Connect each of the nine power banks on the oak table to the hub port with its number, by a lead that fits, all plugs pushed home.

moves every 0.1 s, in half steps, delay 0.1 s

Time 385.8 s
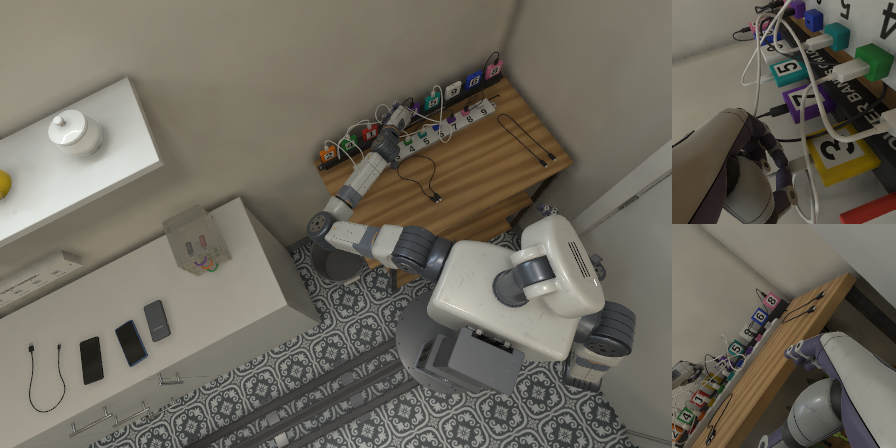C571 R617854360408498539539498592096t515488623i521606624m504606625r487607622l472604602e626839244 L499827458460544581410500456000t517462605i519446607m507457569r490460561l479460555e447808344

Lt503483489i504518488m500500497r500499497l500499498
hold
hold
L496518501t503484490i504516489
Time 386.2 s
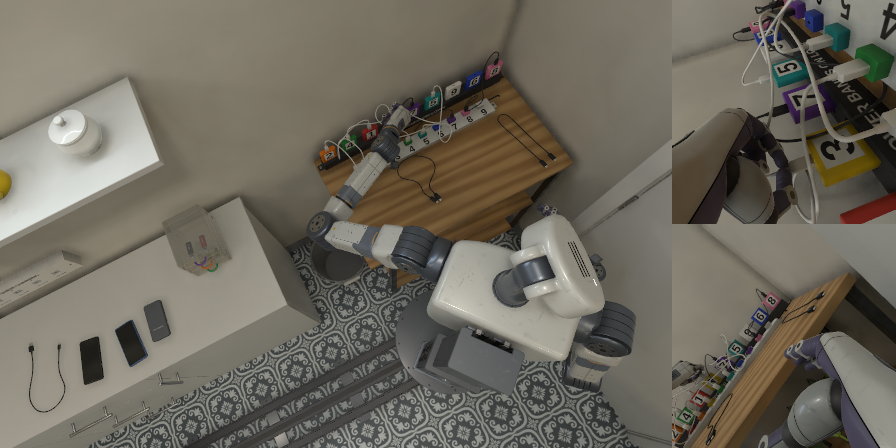C571 R617854360408498539539498592096t515488623i521606624m504606625r487607622l472604602e626840244 L499827458460544581410500456000t517462606i519447607m507457565r490459557l479460552e447808344

L496512501t502491495i502508494m500500502r500501502l500500502
L498508501t501502501i500495499m500500507r500501503l500501506
L500502500t500508501i498489500m500500506r500501507l500501505
Lt499511502i498488501m500500506
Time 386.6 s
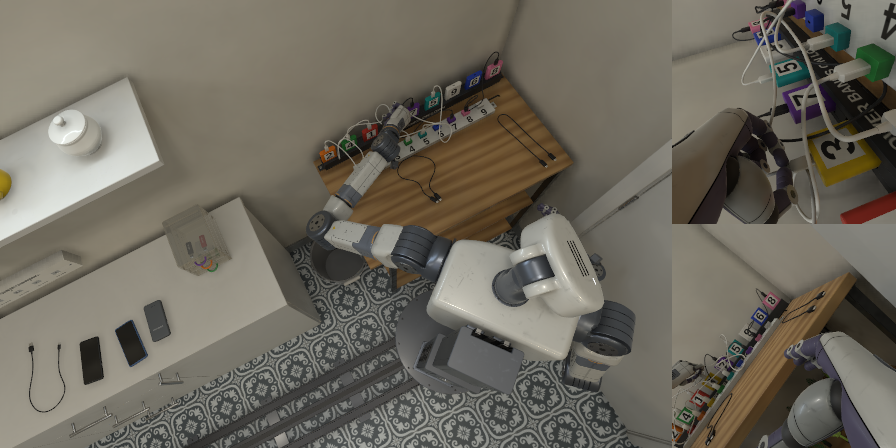C571 R617854360408498539539498592096t515488623i521606624m504606625r487607622l472604602e626840244 L499827458460545580411500455000t518462605i520445606m507457569r490460560l478460556e447808344

L502498499t500511502i498490502m500500504l500500502
L509486485492498494500t500504500i499497500r500500502
L518474465483494485500t501500499r500500502l500500502
L527468444473492476500t500498499i500501500
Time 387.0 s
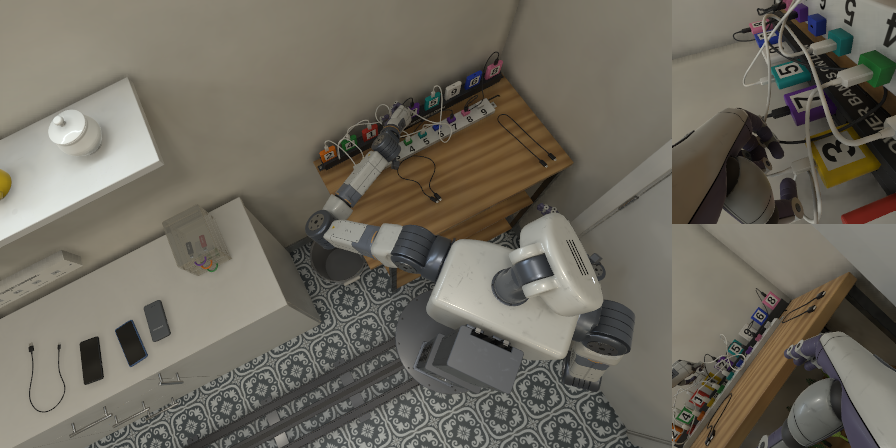C571 R617854360408498539539499592096t515488623i521606624m504606625r487607622l472604602e626840244 L500826456460549578411500455012t517472607i517434608m507457574r490460565l478461559e447807345

L536472430466490471500l501500501
L538488417459488466500
L542508406457486463500
L544526399453484461500e510530474
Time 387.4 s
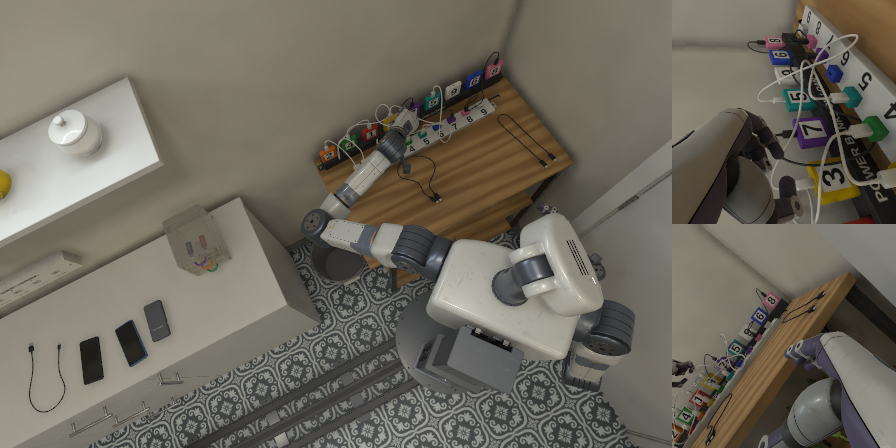C571 R617854360408498539539499592096t515488623i521606624m504606625r487607622l472604602e626839244 L507823441468573561415506447010t517471606i517435608m507457574r490460566l479461560e444804345

L546534398453484461500e513538469
L543538398452484460500
L543540398452484460500
L542540396452484460500
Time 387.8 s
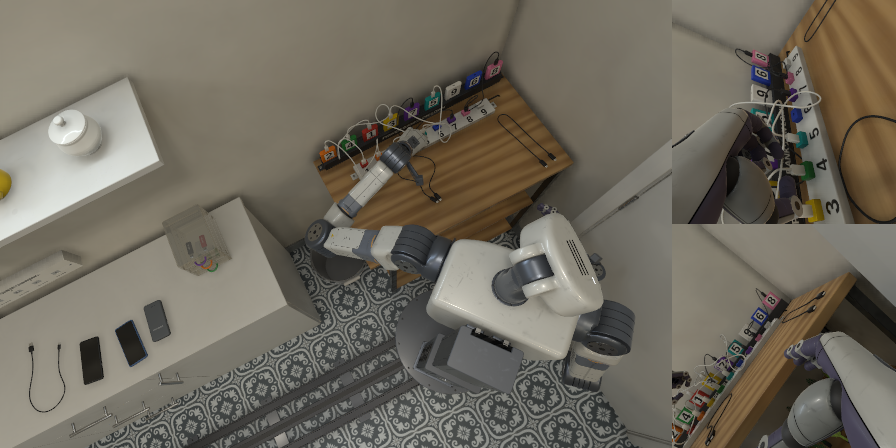C571 R617854360408498539539499592096t515488623i521606624m504606625r487607622l472604602e626840244 L516830420486594531424510436010t517471606i517435608m507457574r490460566l479461560e446810339

L543542398453486461500
L539546406456486461500
L535554417456486461500
L525566436457486463500
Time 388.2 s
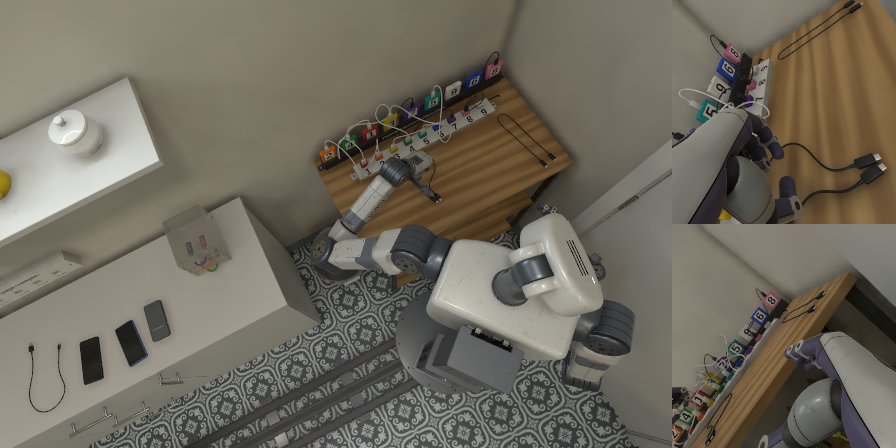C571 R617854360408498539539499592096t515488623i521606624m504606625r487607622l472604602e626840244 L526839399510599500433507426010t517471606i517435608m507457574r490460566l479461560e449817327

L514574457459488466500
L507572477467490473500
L501560492475492479500
L500536500
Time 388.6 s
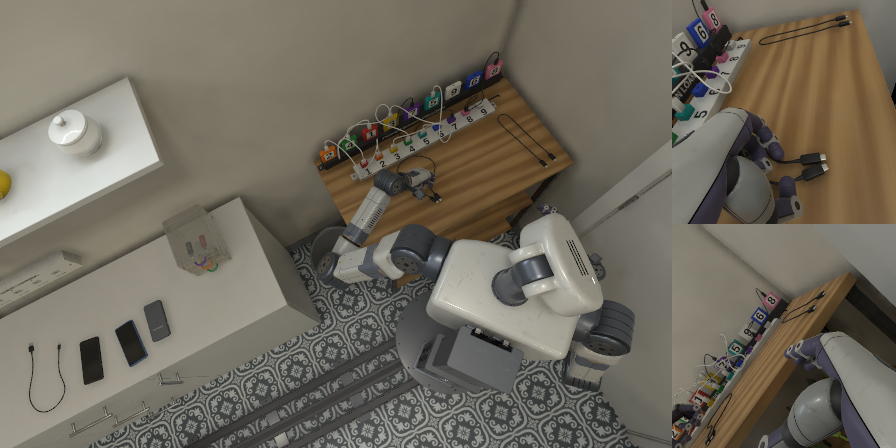C571 R617854360408498539539499592096t515488623i521606624m504606625r487607622l472604602e626840244 L529852390532592477440501420010t517471606i517435608m507457574r490460566l479461560e453822316

L498514501495498497500
L500502500
hold
hold
Lt499511501i499488500
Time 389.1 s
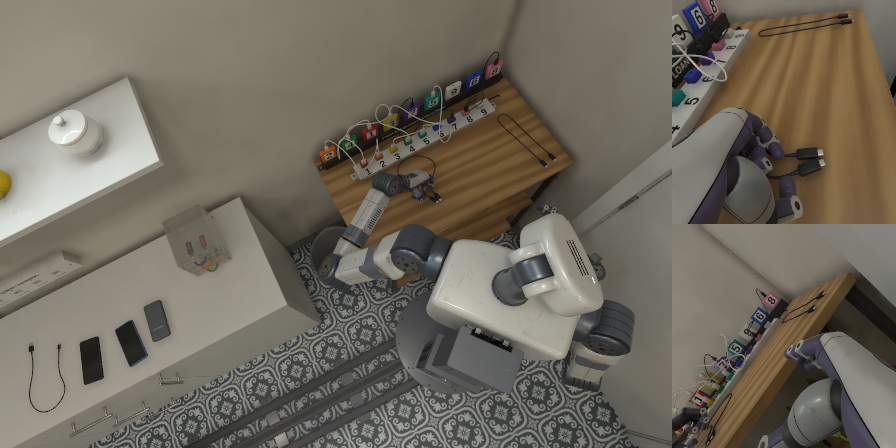C571 R617854360408498539539499592096t515488623i521606624m504606625r487607622l472604602e626840244 L529856390535590474441499419010t517471606i517435608m507457574r490460566l479461560e454823314

Lt498516504i498485503
Lt498514503
hold
hold
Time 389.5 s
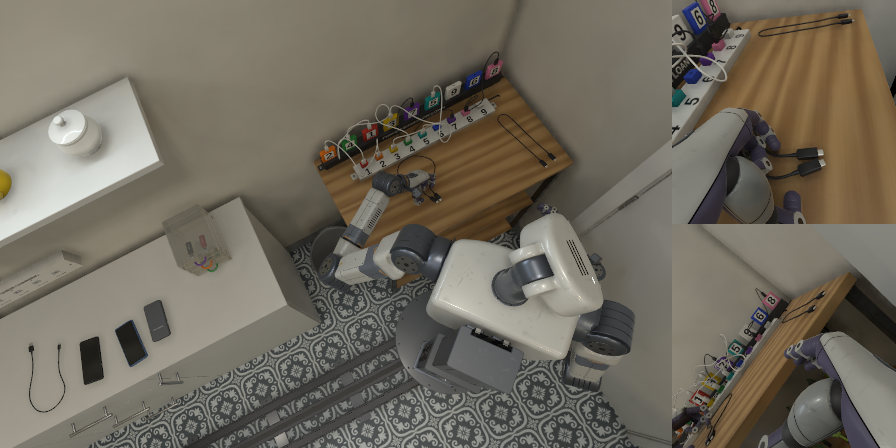C571 R617854360408498539539499592096t515488623i521606624m504606625r487607622l472604602e626840244 L529855390535590474441499419032t516485609i516421611m507457574r490460566l479461560e454823314

hold
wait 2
L498500494
L496500483497500503500
L494500474495500504500e498498481
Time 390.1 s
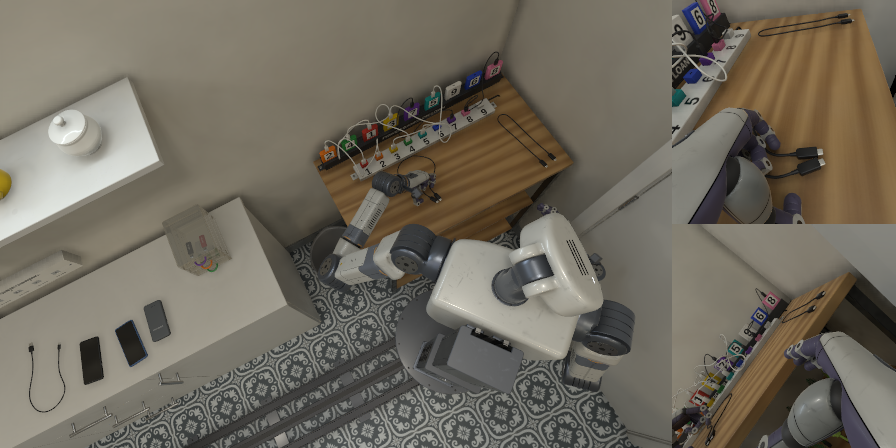C571 R617854360408498539539499592096t515488623i521606624m504606625r487607622l472604602e626840244 L529855389535590474441499419033t515486609i515420611m507457574r490460566l479461560e454823314

L493502469495500504500
L494506477497500503500
L496514485497500503500
L501518492
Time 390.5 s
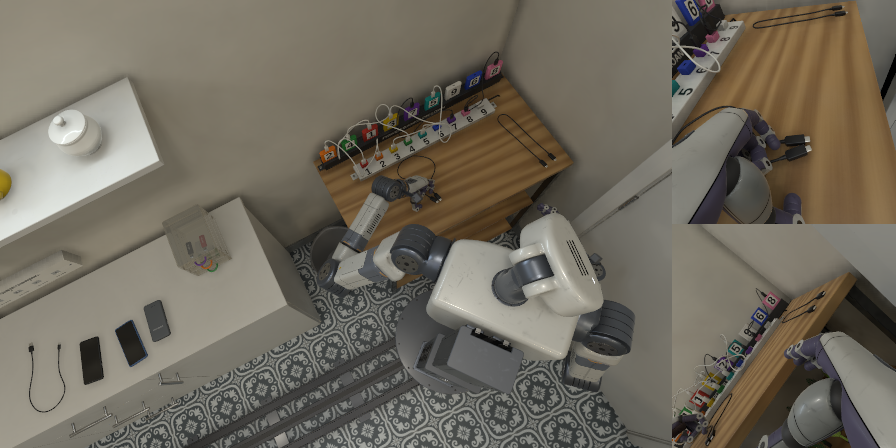C571 R617854360408498539539498592096t515488623i521606624m504606625r487607622l472604602e626840244 L528856384533590472442496419033t515486609i515420611m507457574r490460566l479461560e453823310

L504516489
L507510484
L511504476
L513502471
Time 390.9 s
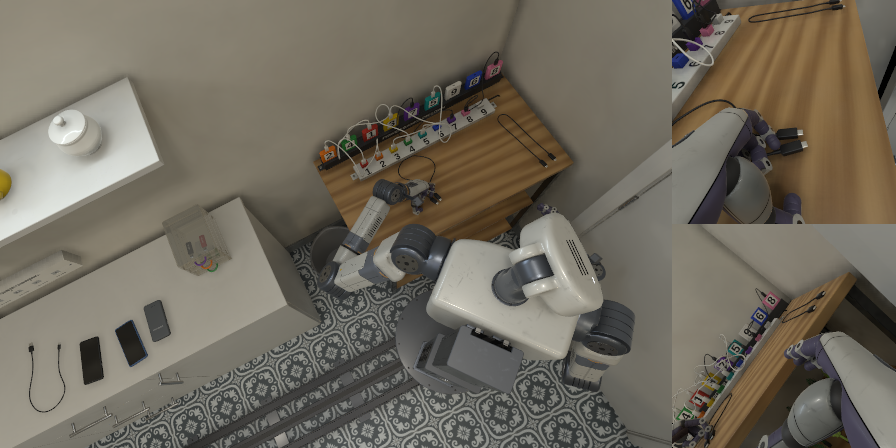C571 R617854360408498539539499592096t515488623i521606624m504606625r487607622l472604602e626840244 L528859382532590471442495419033t515486609i515420611m507457574r490460566l479461560e454823308

L514502470
L514500470
L514500470
L509500477i500500499
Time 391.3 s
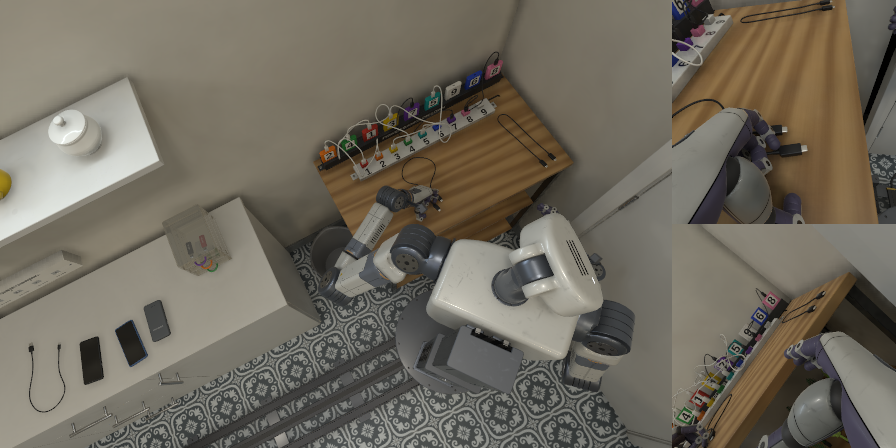C571 R617854360408498539539499592096t515488623i521606624m504606625r487607622l472604602e626840244 L531859376533590471442495419033t515486609i515420611m507457574r490460566l479461560e454823304

hold
hold
L501500502
Li500500501
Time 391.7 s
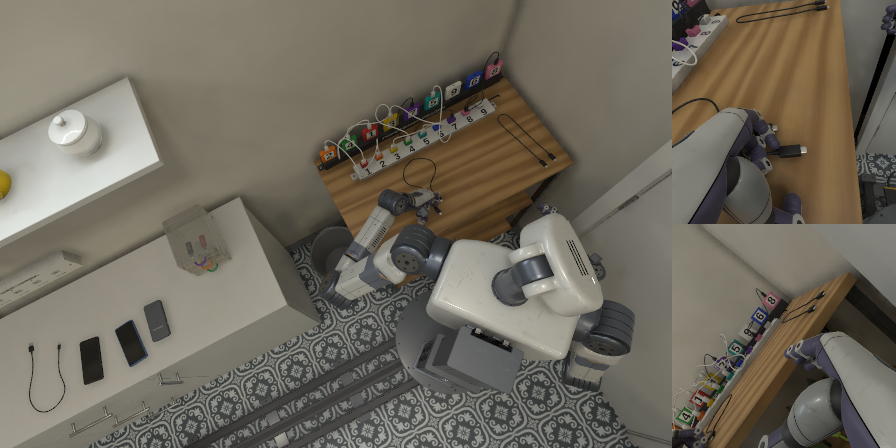C571 R617854360408498539539499592096t515488623i521606624m504606625r487607622l472604602e626840244 L532859373532590471442495419033t515486609i515420610m507457574r490460566l479461560e455823301

L501498502t501496497i501506498
L501488504502506499500t502489497i502512498
L503480513502514499500t502489498
L503480526503526497500t501489499
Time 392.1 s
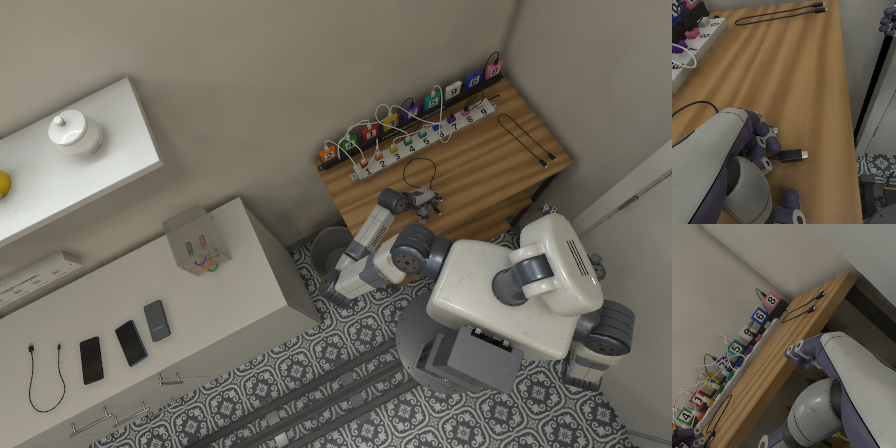C571 R617854360408498539539498592096t515488623i521606624m504606625r487607622l472604602e626840244 L532858374532590471440496420023t517480607i517428608m507457574r490460566l479461560e454823302

L505490535503534495500i500506500
L504494533503532495500t499502499i500504498r500499499l500500499
L505496525503524497500t500504500i500503500r500499500l500501500
L503498513502514499500t500501500i500501500
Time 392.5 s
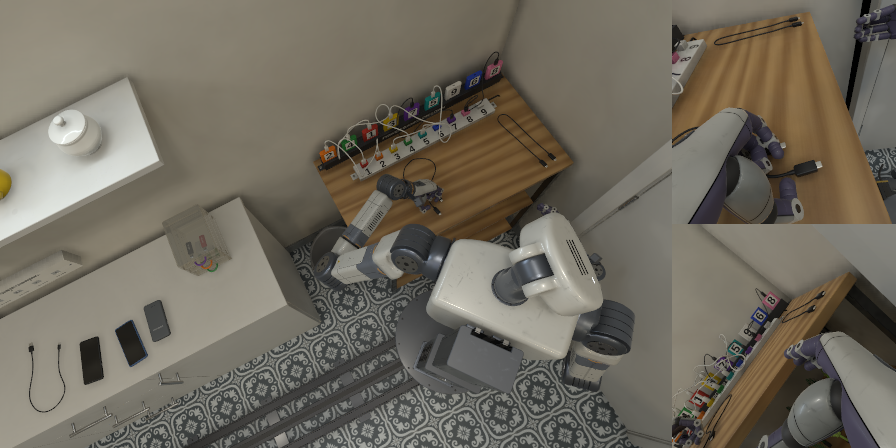C571 R617854360408498539539499592096t515488623i521606624m504606625r487607622l472604602e626840244 L533855380528590467425499434013t517474606i518435607m507457574r490460566l479461559e451821315

L501500504t501497500
Lt501496500
Lt500496498i501505498r500500499l500499499
Lt501490496i502511495m500500497r500500497l500499498
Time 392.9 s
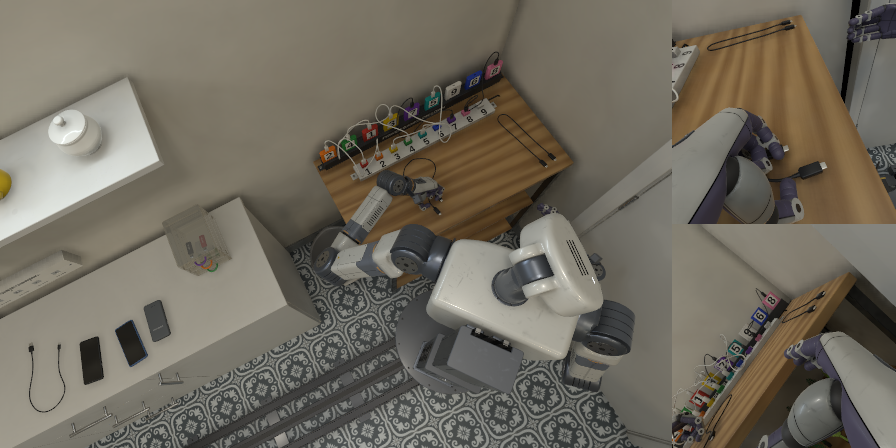C571 R617854360408498539539499592096t515488623i521606624m504606625r487607622l472604602e626840244 L533855381527590466422500437012t518472606i517435608m507457574r490459566l479462560e451821319

L505506491t500498499i500503499m499500500r499500500l500499500
L517516473502502499500t500501502i499496502l500500501
L520526468m500500502r500500502
L515532477e515512477
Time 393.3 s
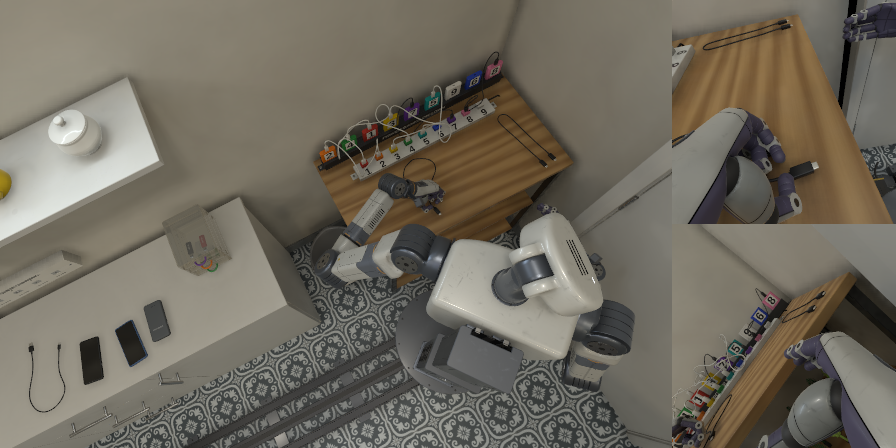C571 R617854360408498539539499592096t515488623i521606624m504606625r487607622l472604602e626840244 L535857378527590466422500438007t518469606i518438607m506457573r490459565l479461559e452821317

L505528491t500501500e511510486
L500516497e508506494
hold
hold
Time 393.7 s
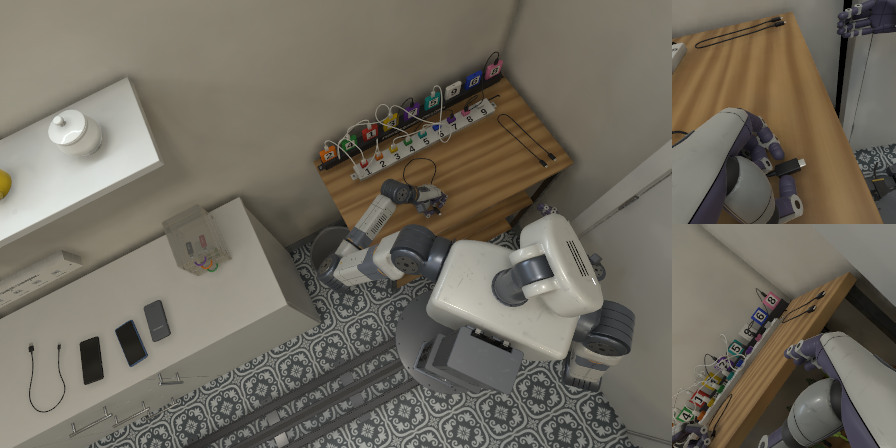C571 R617854360408498539539498592096t515488623i521606624m504606625r487607622l472604602e626840244 L536861376528590467422501438009t518470606i518436608m506457574r490459566l479461560e454823314

Lt500496501i501505500
hold
hold
Lt499497500i500505500
Li500505500
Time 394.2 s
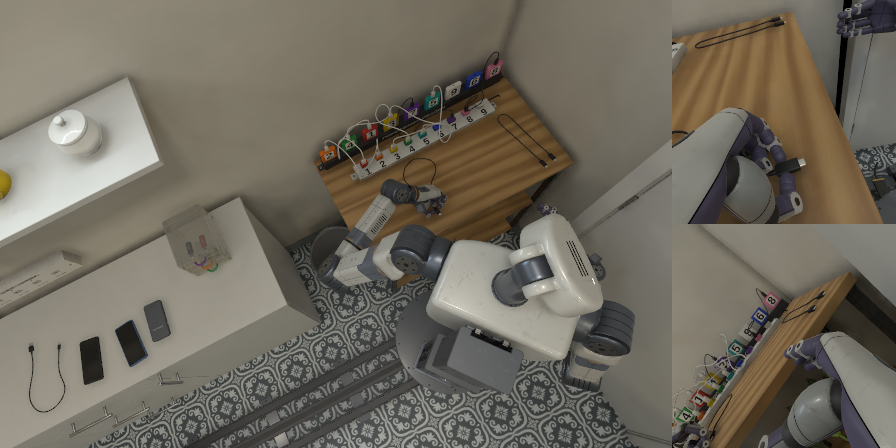C571 R617854360408498539539498592096t515488623i521606624m504606625r487607622l472604602e626840244 L536861376528590467422501438004t519468606i519440608m506457574r490459566l479461560e454823314

Lt499501500i500501500
Lt499499499i500502499m500500499r500500499l500500499
Lt500496497i501504497m500500497r500500497l501500497
Lt500493497i501506497
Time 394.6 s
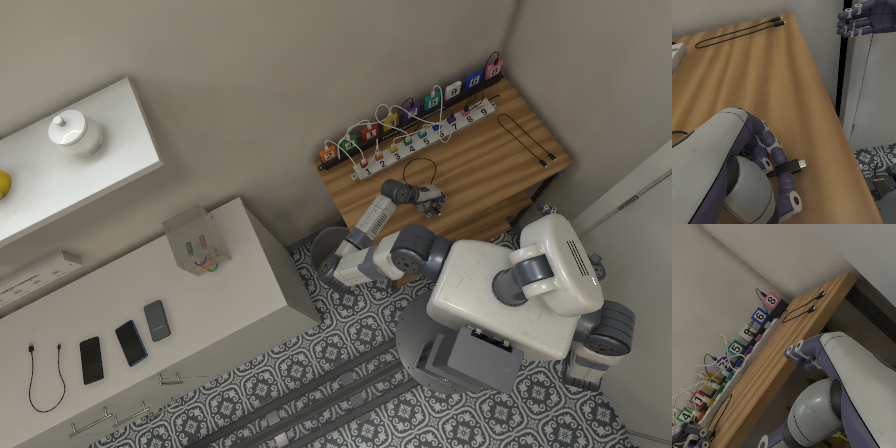C571 R617854360408498539539498592096t515488623i521606624m504606625r487607622l472604602e626840244 L537861376528590467422501438003t518468606i518442608m506457574r490459566l478461560e454823314

Lm500500497r500500497
Lt500493498i501508497m500500497r500500497l501500497
Lm500500497
L500494500m500500497r500500497
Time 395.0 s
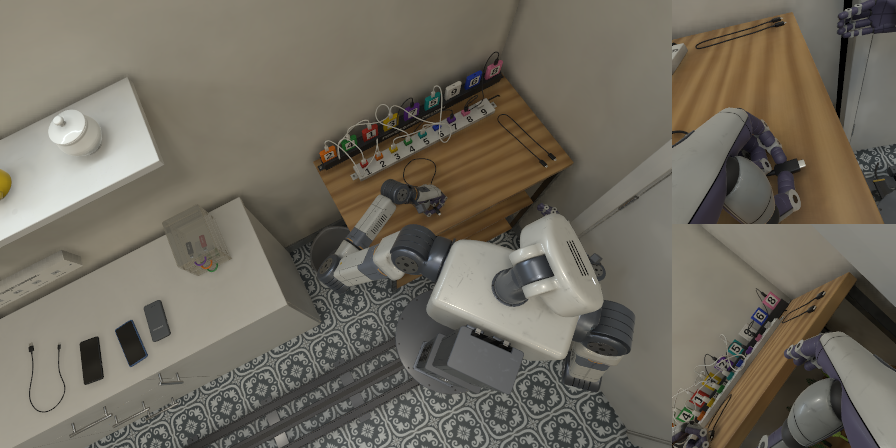C571 R617854360408498539539498592096t515488623i521606624m504606625r487607622l472604602e626840244 L537861376528590467422502438001t518466605i518442608m506457570r490459562l479461556e454823314

L500470503500500503500m500500497r500500497l500500498
L503440516510502510500
L506420536526504520500t501496498i501505497m500500497r499499497l500500498
L514424555541506528500m500500497l500499498
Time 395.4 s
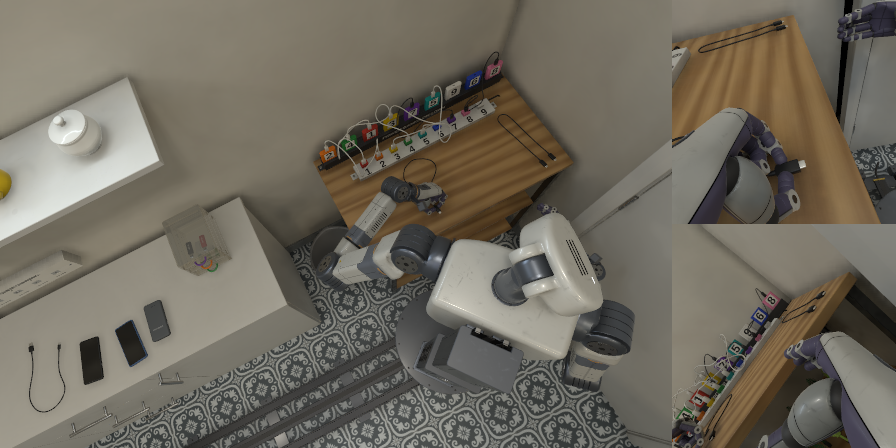C571 R617854360408498539539499592096t515488623i521606624m504606625r487607622l472604602e626840244 L537855377525591469421501438001t518466606i518443608m507457566r491460559l479461553e452822316

L521444570551508531500t501498499i501503498m500499498l500499499e515502578
L526464577555508530500r500498500l500499500
L530476578558510530500m500499501l500499500
L532482580558510530500t500497498i501505497r500499500
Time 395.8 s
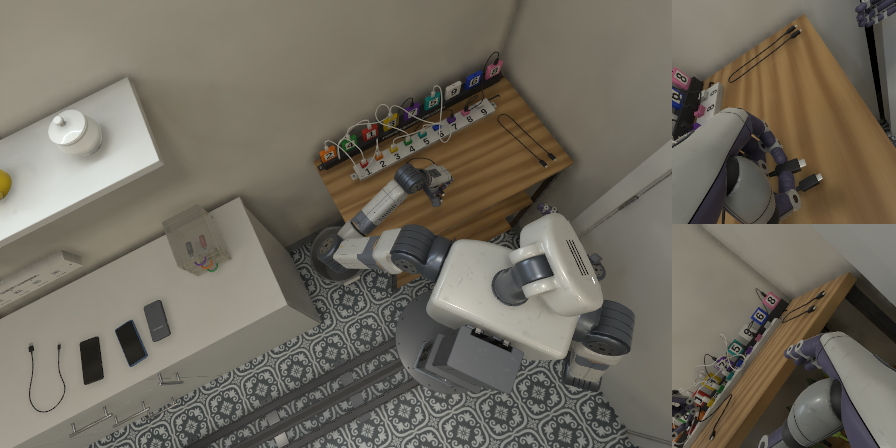C571 R617854360408498539539499592096t515488623i521606624m504606625r487607622l472604602e626840244 L539844391506600499418504443002t518466606i519442608m507456564r490459557l479460552e454822331

L532486580560510529500t500496498m500499500
L532488580560506529500t500495498i501506497m500499499r500500499l500499499
L532488580561504530500t500494498i501507496
L530488581558500530500t500494497m500500499r500499499
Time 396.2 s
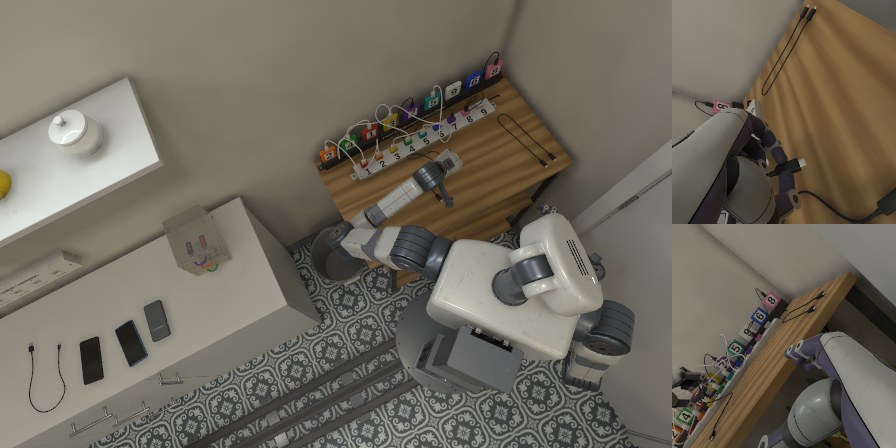C571 R617854360408498539539499592096t515488623i521606624m504606625r487607622l472604602e626840244 L545841408487592538414508450002t518466606i519443608m506455564r490458557l478459552e462824341

L531490583559496532500t500493497i501508495
L527496584557492531500m500500499
L521504586556488534500
L507516582547488532500
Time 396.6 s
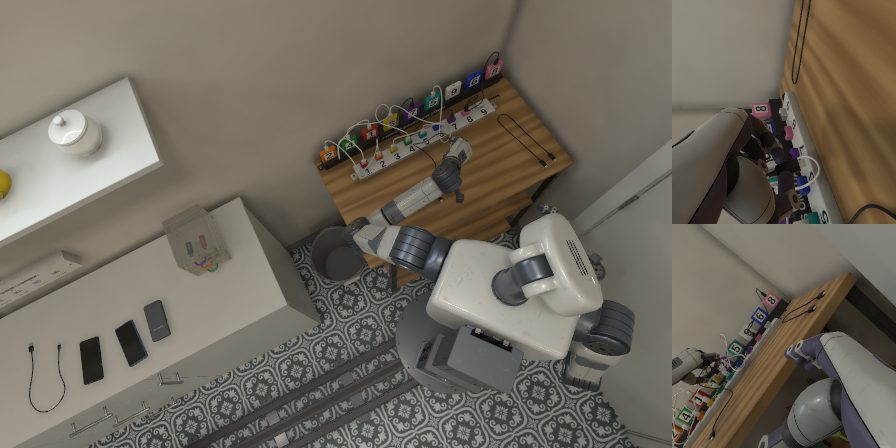C571 R617854360408498539539499592096t515488623i521606624m504606625r487607622l472604602e626840244 L550838426469565569413509452002t518466606i518443608m507455563r490457556l478458551e474830346

L488530574534486526500
L473532566521486519500
L468522559510488512500
L470508555502492506500
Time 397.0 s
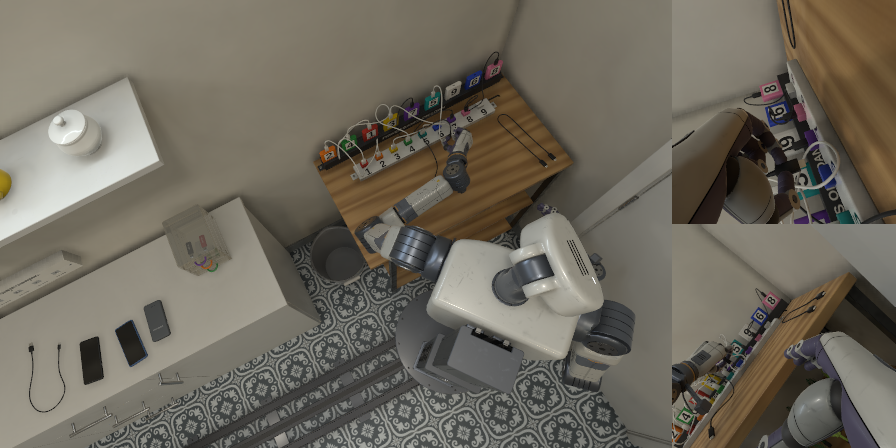C571 R617854360408498539539499592096t515488623i521606624m504606625r487607622l472604602e626840244 L549841441452539578416505446002t518466606i518443608m507455563r490457556l478458551e482833347

L471502552498494504500t501496499i501506497
L472500551498496501500t501498500i501504498
L472500548t501498499m500501501r500501501l501501501
L478500536m500501502
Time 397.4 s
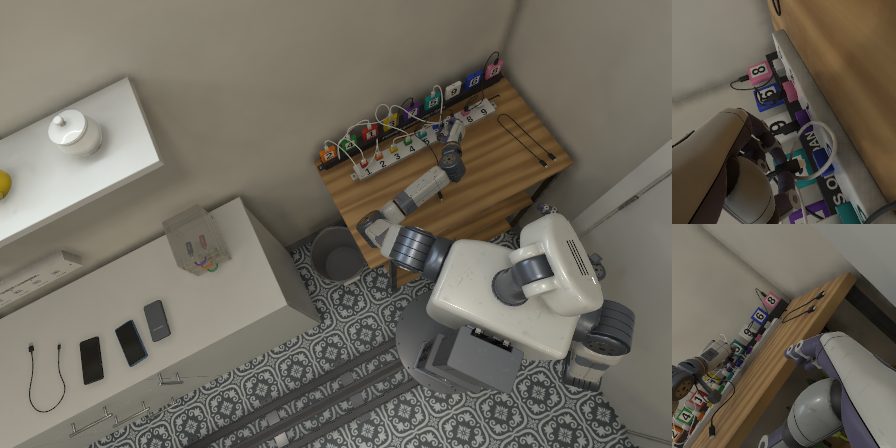C571 R617854360408498539539499592096t515488623i521606624m504606625r487607622l472604602e626840244 L543842452447537576419503442003t518466606i518443608m507455563r490457556l478458551e483831352

Lt500496498i501505498
hold
hold
hold
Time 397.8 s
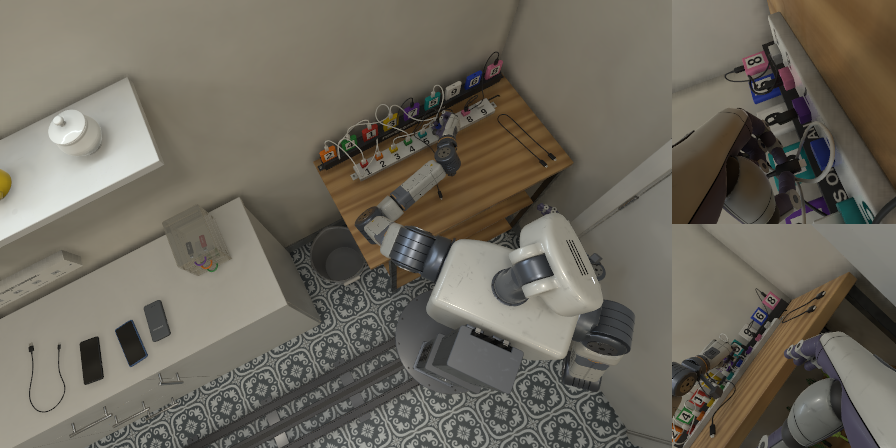C571 R617854360408498539539499592096t515488623i521606624m504606625r487607622l472604602e626840244 L540842456447537576419503442002t518466606i519443608m507456565r490458557l479459552e483829354

hold
hold
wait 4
L500504500502506499500
L500506500502512496500
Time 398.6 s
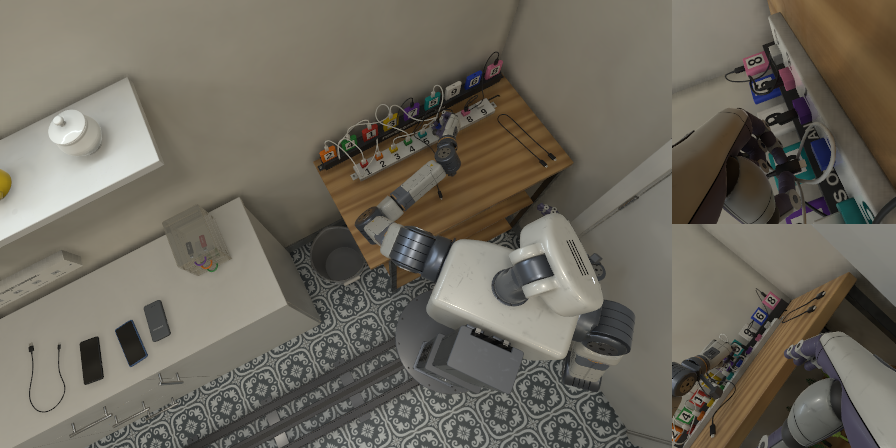C571 R617854360408498539539499592096t515488623i521606624m504606625r487607622l472604602e626840244 L540842456447537576419503442002t518466606i519443609m507456565r490458557l479459552e483829354

L498508501502516496500
L498508501502516496500
L498510501502516496500
L500508500502514496500
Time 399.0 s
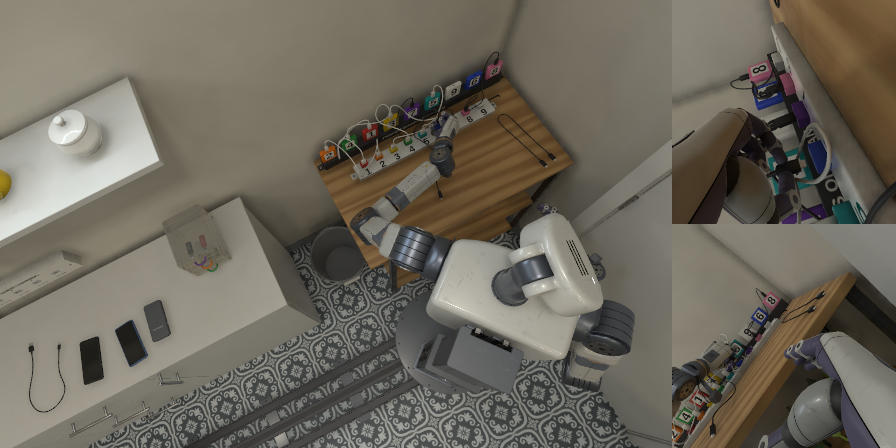C571 R617854360408498539539498592096t515488623i521606624m504606625r487607622l472604602e626840244 L540843456455537581414506450002t518466606i519443609m507456565r490458557l479459552e478828353

L500506500
hold
L500502500500502500500
L500500500
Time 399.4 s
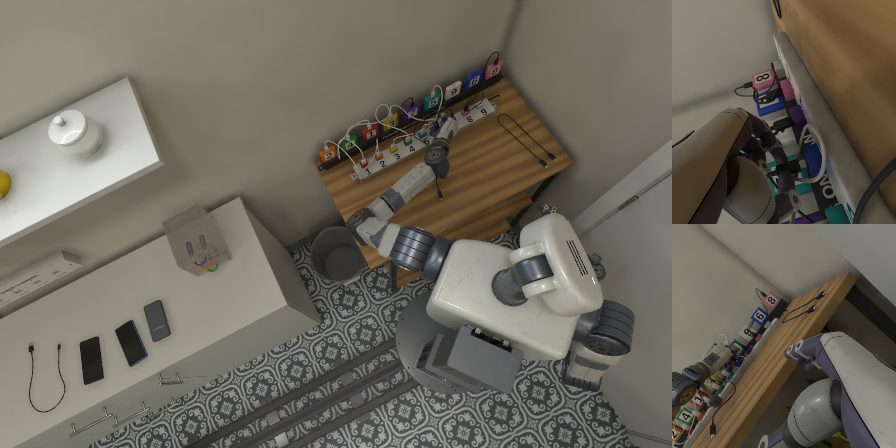C571 R617854360408498539539498592096t515488623i521606624m504606625r487607622l472604602e626840244 L541844457461537584411508455002t518466606i519443609m507456565r490458557l479459552e475827352

hold
hold
L500500500
L500502500
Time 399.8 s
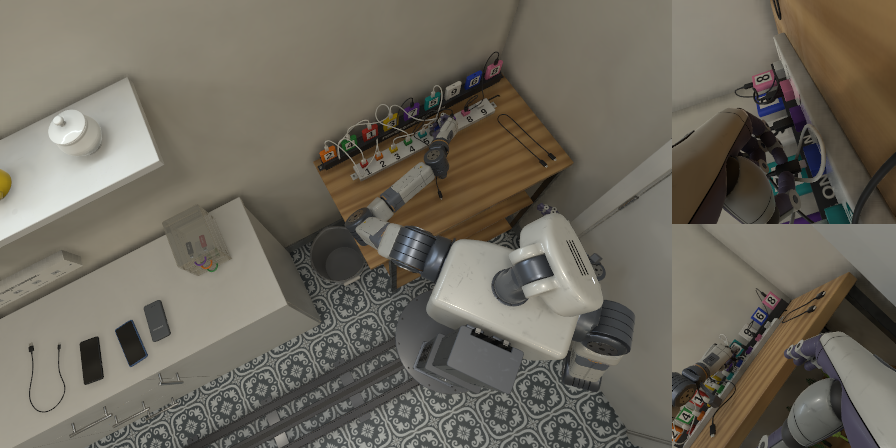C571 R617854360408498539539499592096t515488623i521606624m504606625r487607622l472604602e626840244 L541844457461537584411508456002t518466606i519443609m507456565r490458557l479459552e475827352

hold
hold
hold
hold
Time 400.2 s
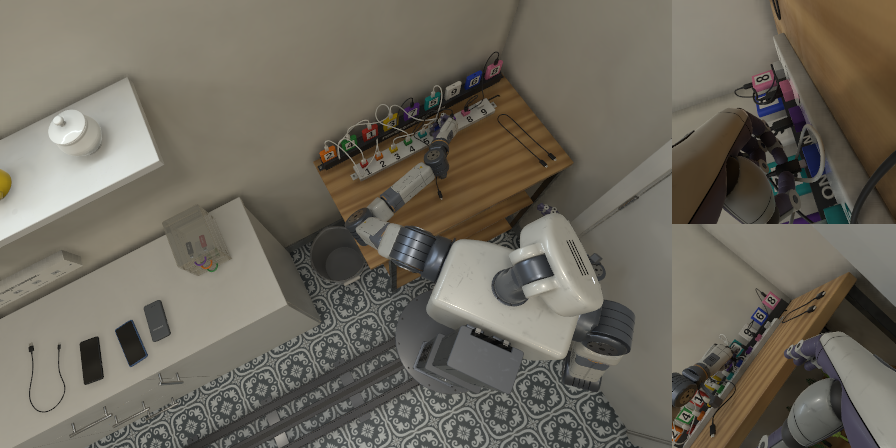C571 R617854360408498539539499592096t515488623i521606624m504606625r487607622l472604602e626840244 L541844457461537584411508456002t518466606i519443609m507456565r490458557l479459552e475827352

hold
L500500500500492500500
L500500500498488501500
L502500499498490501500
hold
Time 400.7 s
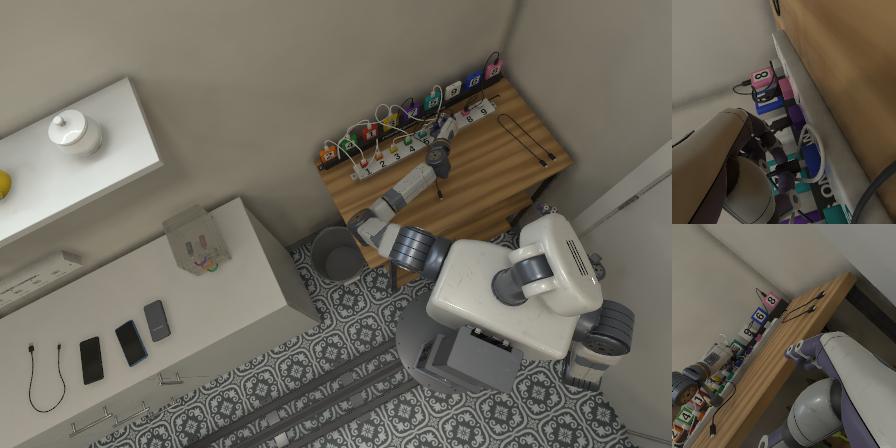C571 R617854360408498539539498592096t515488623i521606624m504606625r487607622l472604602e626840244 L541845456459538583412508453002t518466606i519443609m507456565r490458557l479459552e477828352

hold
hold
hold
hold
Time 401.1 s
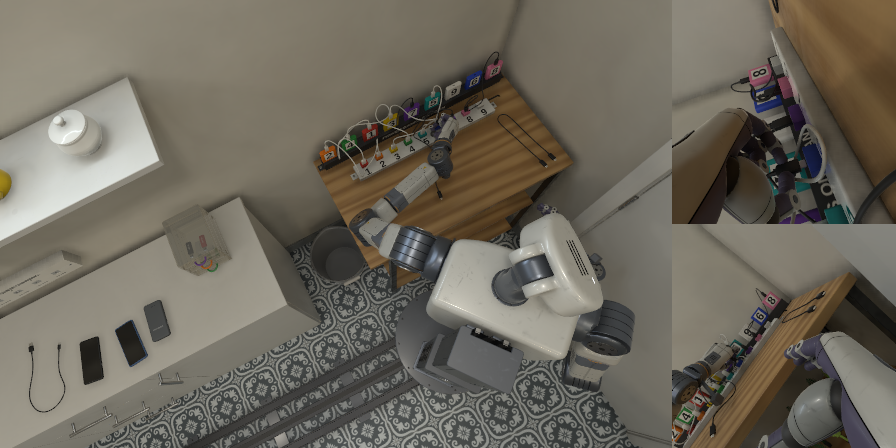C571 R617854360408498539539498592096t515488623i521606624m504606625r487607622l472604602e626840244 L541844456456538582413507451002t518466606i519443609m507456565r490458557l479459552e478828352

hold
hold
hold
hold
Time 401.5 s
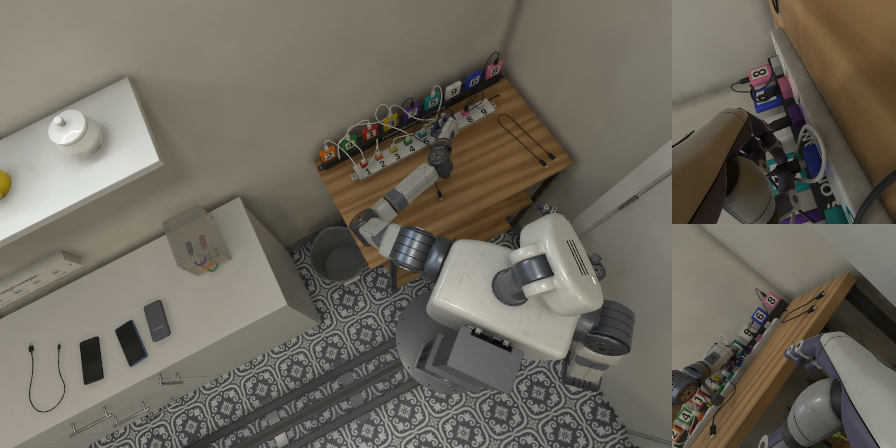C571 R617854360408498539539499592096t515488623i521606624m504606625r487607622l472604602e626840244 L541844456456538582413507451002t518466606i519443609m507456565r490458557l479459552e478828352

hold
hold
L498500501
L498502501
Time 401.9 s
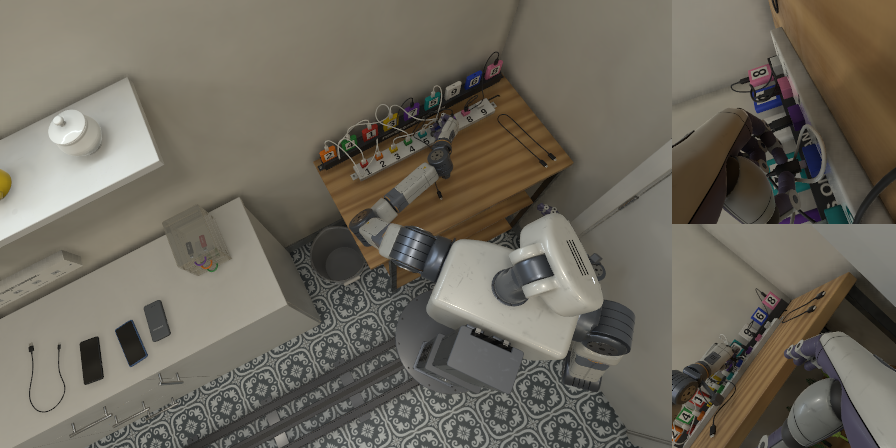C571 R617854360408498539539499592096t515488623i521606624m504606625r487607622l472604602e626840244 L541845456456538582413507451002t518466606i519443609m507456565r490458557l479459552e478828352

hold
hold
hold
hold
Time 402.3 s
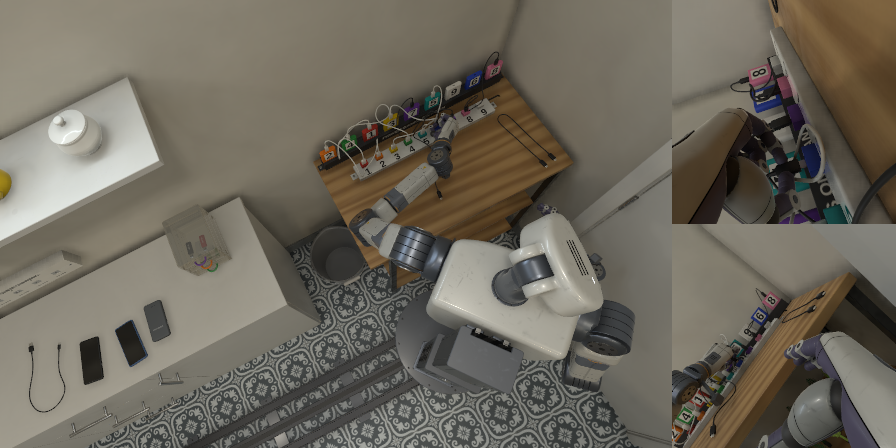C571 R617854360408498539539499592096t515488623i521606624m504606625r487607622l472604602e626840244 L540845456456538582413507451002t518466606i519443609m507456565r490458557l479459552e478828352

hold
hold
hold
hold
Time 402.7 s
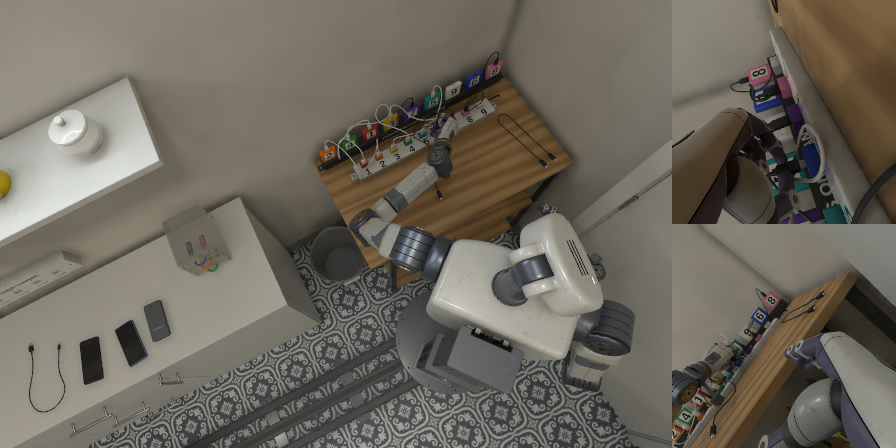C571 R617854360408498539539499592096t515488623i521606624m504606625r487607622l472604602e626840244 L540845456456538582413507451002t518466606i519443609m507456565r490458557l479459552e478828352

hold
L501502502t500495498i501506497
L501504502t500494498m500500499
L500508500r499499499l500499499
L500510500i501507496m500499498
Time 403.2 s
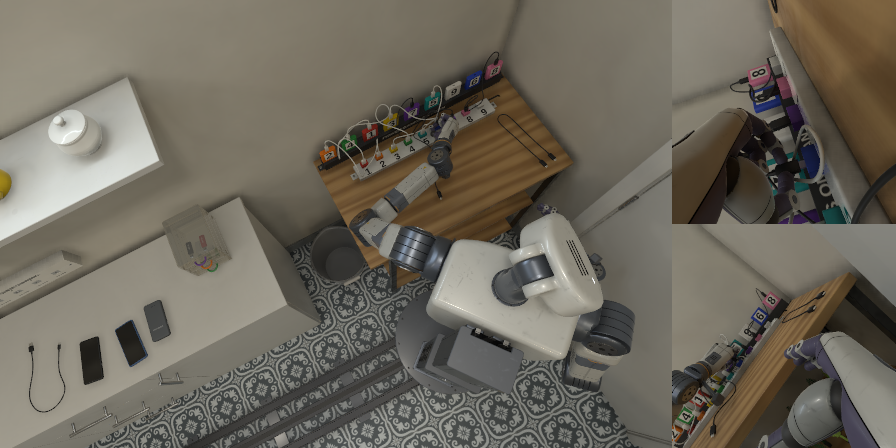C571 R617854360408498539539498592096t515488623i521606624m504606625r487607622l472604602e626840244 L541845456456538582413507451002t517466606i519443609m507456564r490458557l479459552e478828352

Lt501494497
Lt501493496i501509495
Lt502491496
Lt502490496i502511494
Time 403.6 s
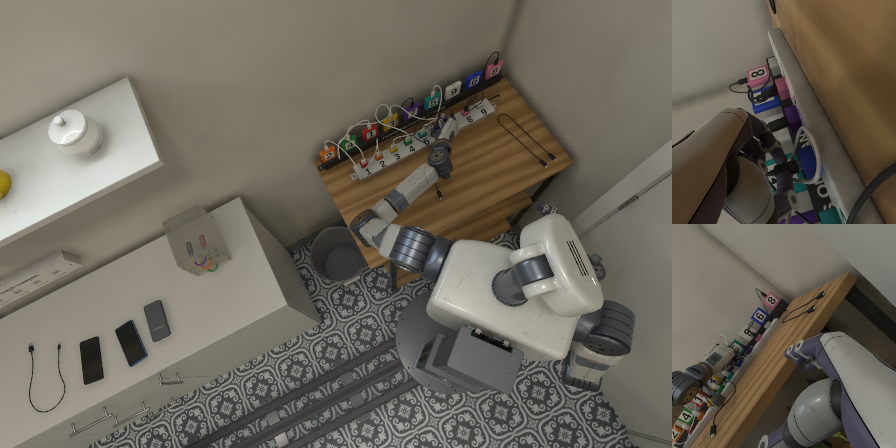C571 R617854360408498539539498592096t515488623i521606624m504606625r487607622l472604602e626840244 L541846456456538582413507451002t517466606i518443609m507455563r489457556l478458551e478829352

Lt502489495i502512493
Lt503484491i504516489
Lt503483491i504517489
L500506500
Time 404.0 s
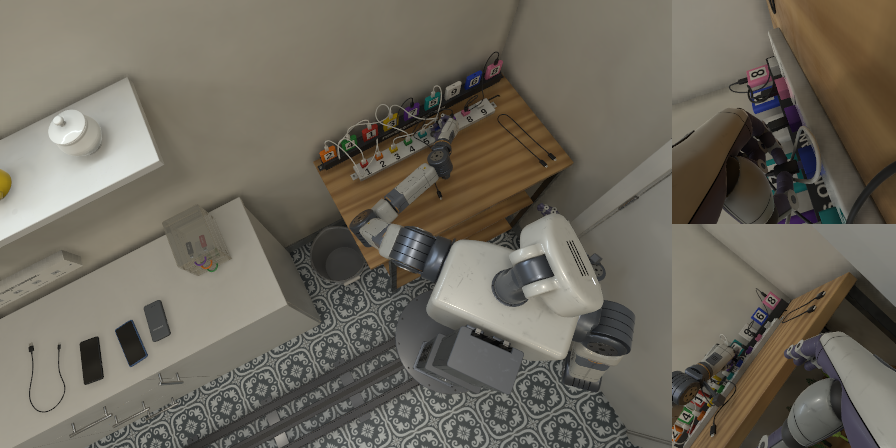C571 R617854360408498539539498592096t515488623i521606624m504606625r487607622l472604602e626840244 L541846456456538582413507451002t517466606i518443609m507455563r489457556l478458551e478829352

L500510500
L498514501
L497516500
L497518500
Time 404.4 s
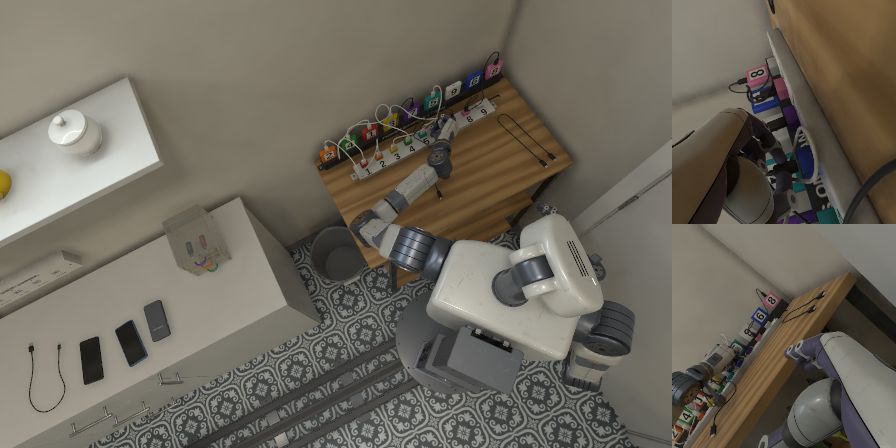C571 R617854360408498539539498592096t515488623i521606624m504606625r487607622l472604602e626840244 L540846456457537582413507451001t516465606i518443609m507455563r489457556l478458551e478829352

L497520500
L497522500
L497522500
L497522500
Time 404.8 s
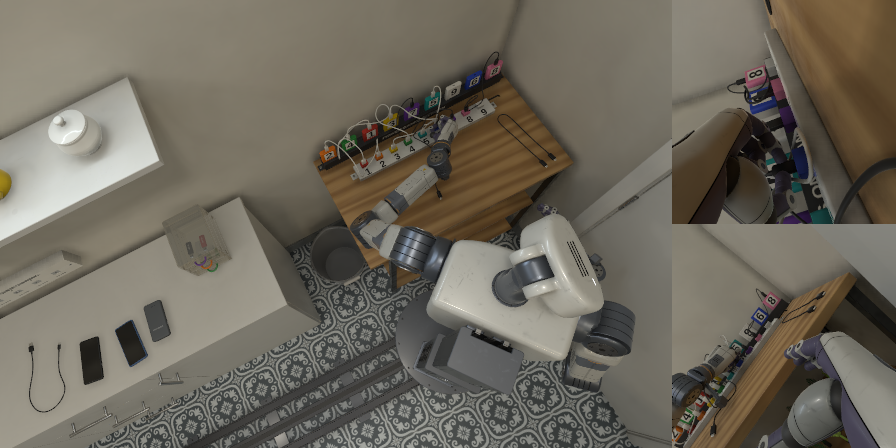C571 R617854360408498539539498592096t515488623i521606624m504606625r487607622l472604602e626840244 L540847456457537582413507451001t515465605i518443609m507455563r489457556l478458551e479829351

L496522501
hold
L496520501498498501500
hold
